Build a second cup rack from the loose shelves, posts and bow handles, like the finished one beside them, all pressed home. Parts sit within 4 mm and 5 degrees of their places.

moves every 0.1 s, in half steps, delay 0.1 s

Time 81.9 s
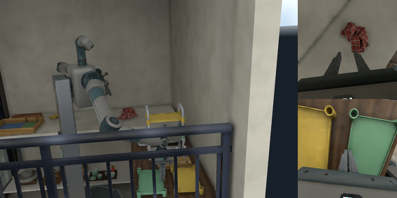C516 R511734612500600500400500497002e441628583 L392661885529590532575500434046e290583869

R495434513500496500500
R488410529498492500500
R478398560500480500500
R470398588500468502500
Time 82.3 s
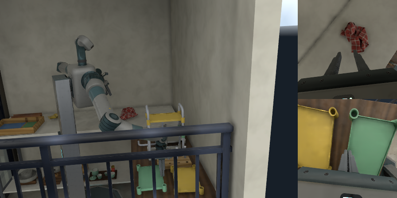C516 R510724614501600500400501495002e441622580 L392661885529590532575500434046e290583869

R462404610500460502500
R460410621500456502500
R459410623500454500500
R460408621500450500500
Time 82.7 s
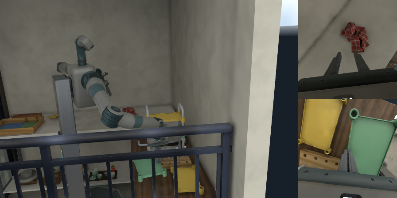C516 R505710631501600500403501475002e445612578 L392661885529590532575500434046e290583869

R463400614500450500500
R466394608500448502500
R470386598500448502500
R474380589500446502500
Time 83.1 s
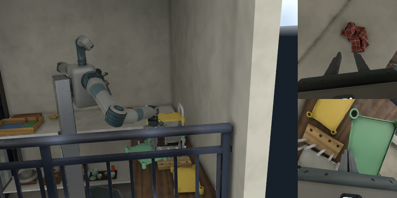C516 R500692651501600500416501446002e451613582 L392661885529590532575500434046e290583869

R478374580500446500500
R479372572500446500500
R481372565500448500500
R483372563500448500500
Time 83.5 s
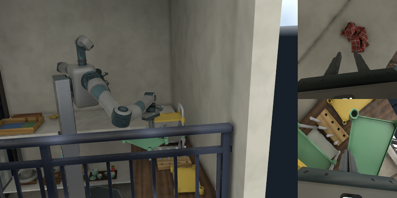C516 R497675662502600500432501427002e457615585 L392661885529590532575500434046e290583869

R484374561500448500500
R486374558500448500500
R489382553498450500500e586496569
R490392549498454500500e582466560
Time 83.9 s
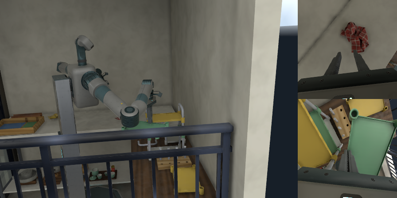C516 R495654672502600501458501409002e471618597 L392661885529590532575500434046e290583869

R490400547498456500500e578438551
R490402549500458500500e571422544
R490402549500458500500e566414543
R489400555500456500500e568412551
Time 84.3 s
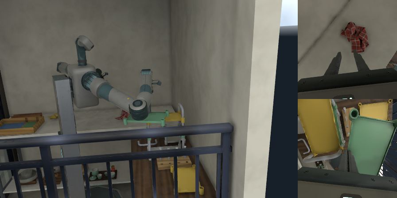C516 R494639680502600500481500402002e483608604 L392661885529590532575500434046e290584868

R488398560500456500500e566406561
R488398570500452498500e569406573
R487398581500450498500e569408585
R487408591500448498500e568402596
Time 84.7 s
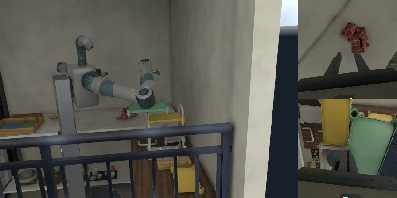C516 R492625689502600500502500400002e490597611 L392661885529590532575500434046e290583869

R485416601498448498500e561396604
R485432612498448498500e551388606
R485446622498448498500e543388607
R486468628500448498500e533394607
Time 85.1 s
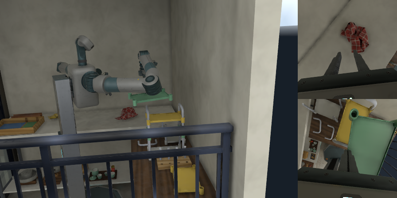C516 R491613705503600500531499405002e501582627 L392661885529590532575500434046e290584868

R489484631500448498500e525400609
R495502632500448498500e518406611
R502516633500448498500e518436615
R510532631500448498500e520470621
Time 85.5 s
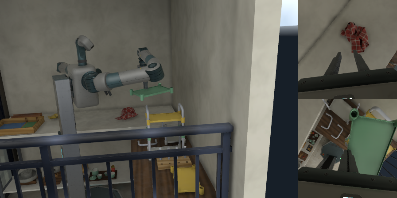C516 R490611728503600500559498419002e506563648 L392661885529590532575500434046e290584868

R517544629500448498500e522506624
R527556625500448498500e522532620
R537566623500448498500e518544615
R547574617500448498500e514552603
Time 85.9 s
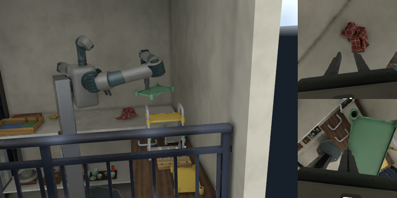C516 R493617746503600499577497436002e509563662 L392661885529590532575500434046e290584868

R556582609500446498500
R566590600502448498500
R573596593502448498500
R577604582499450496500
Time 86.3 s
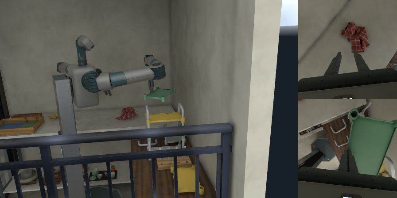C516 R503632765503600500593497464002e511573681 L392661885529590532575500434046e290584868

R577612572499452496500
R574620560499454496500
R571628552500454498500
R562634542502458498500
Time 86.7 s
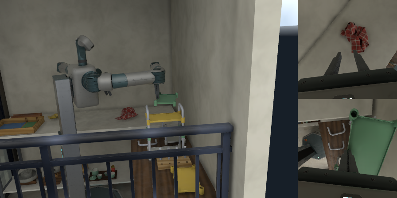C516 R515650776503600500599497490002e510584691 L392661885529590532575500434046e289584868

R554640531501466496500
R541644522501476496500
R529644512
R516626507
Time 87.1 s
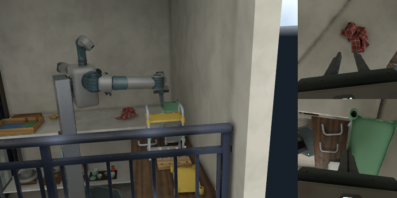C516 R522671781504600500600496506002e509596697 L392661885529590532575500434046e289584868

R508602500
R502566498
hold
R499514496
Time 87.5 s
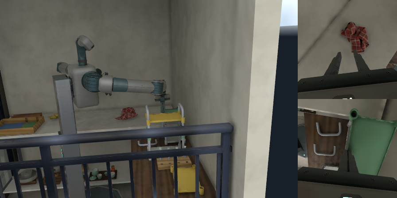C516 R524685782504600500600496507002e507603698 L392661885529590532575500434046e289584868

R499502496
hold
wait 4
R499496496
hold
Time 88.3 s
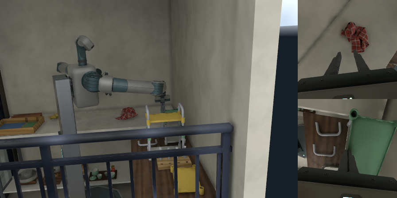C516 R524685781504600500600496506002e507604698 L392661885529590532575500434046e289584868

hold
R500506492
R502514489
R502524489
R501526494
R499528496
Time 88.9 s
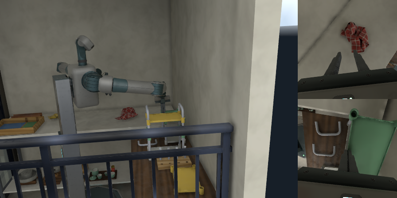C516 R524688780504600500600496506002e507606697 L392661885529590532575500434046e289584868

R500526498
R500526498
R500520498
R499514496
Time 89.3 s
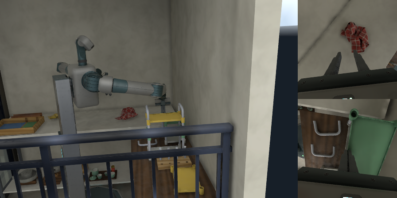C516 R524693780504600500600496506002e507608698 L392661885529590532575500434046e289584868

hold
hold
hold
R499502496
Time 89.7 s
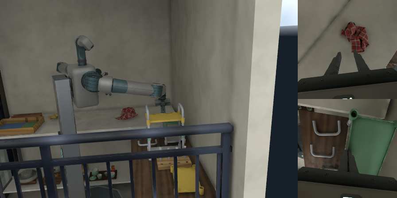C516 R524693780505600500600495506002e506608698 L392661885529590532575500434046e290584868

R499498496500500500520
hold
R499496496
hold
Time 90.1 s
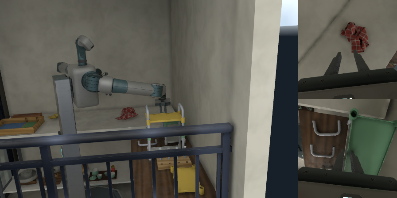C516 R524693780505600500600495506022e507608698 L392661885529590532575500434046e290584868

hold
hold
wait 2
R500480498
R499458496
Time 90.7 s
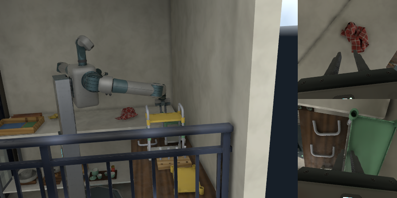C516 R524692780505600500600495506022e507608698 L392661885529590532575500434046e289584868

R500420492
R501390484502500500500
R504372462504502501500
R507372437508502500500
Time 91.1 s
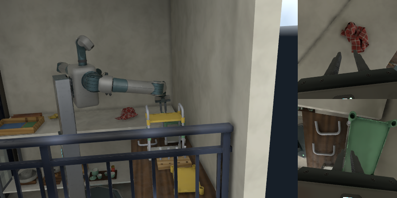C516 R524681779505600501600495506022e509600694 L392661885529590532575500434046e289584868

R511384408511504502500e521438389
R512402385513504501503e516450364
R511420369515506501500e507458343
R509436359516506501505
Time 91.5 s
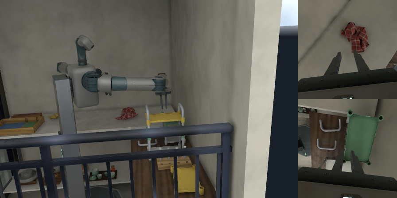C516 R526665768505600505600495504022e511593680 L392661885529590532575499434046e289583868

R506448356516506501500
R501456352517506503503
R499462351517506503500
R498468349519506502500
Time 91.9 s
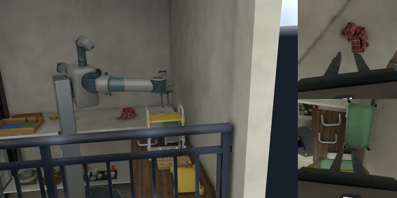C516 R527655744505599515600494500030e508589646 L392661885529590532575500434046e289584868

R498472347518506500500
R498478347518506500505
R498482347518506500500e410496335
R500488347519508502500
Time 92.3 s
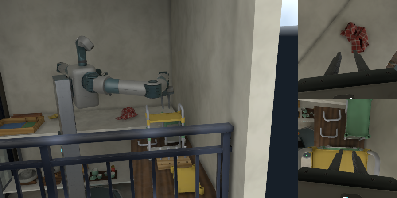C516 R526651721506597525600494496035e496589619 L392661885529590532575500434046e289584868

R506494347519508502500
R517504349519508502504
R533520358518506500500
R550536373518506500500
